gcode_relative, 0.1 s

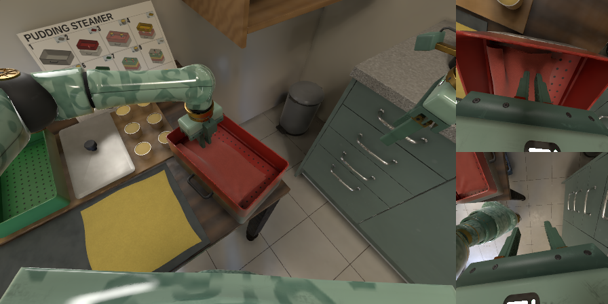R 404 -316 1040, 11 13 -99, 70 -71 -1, 50. L 498 84 854, -1 0 -100, 69 -72 -1, 12. Base. Head 2 57. Camera 140 2 1351, 55 2 -84, 4 -100 0

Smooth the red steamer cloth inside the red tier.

T2 G91 G1 X1.5 Y-2.0 Z-0.8
